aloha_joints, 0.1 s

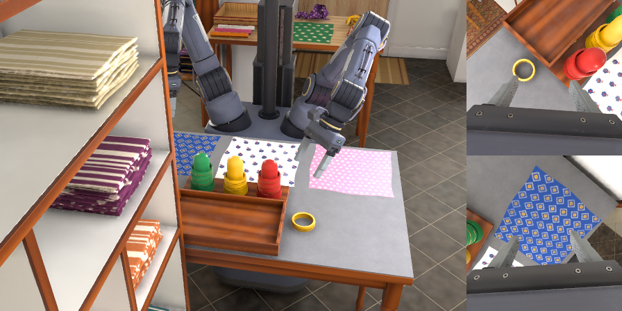R joints -28 -7 -21 110 -30 76 63, 348 -295 181, 9 -11 -99, -77 -64 0, 84. L joints 13 24 18 85 -5 54 -50, 562 193 156, 31 -39 -87, -77 -64 1, 84. Torso joints 399. Base. Camera 1716 233 940, -82 -18 -55, -20 98 -2
[0.231, 0.419, 0.307, 1.476, -0.082, 0.941, -0.868, 0.76, -0.488, -0.116, -0.367, 1.920, -0.528, 1.324, 1.107, 0.76, 0.399, 0.000, 0.000, 0.000]

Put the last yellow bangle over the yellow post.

[0.293, 0.529, 0.317, 1.372, -0.072, 0.974, -1.011, 0.76, -0.488, -0.116, -0.366, 1.920, -0.528, 1.325, 1.108, 0.76, 0.399, 0.000, 0.000, 0.000]
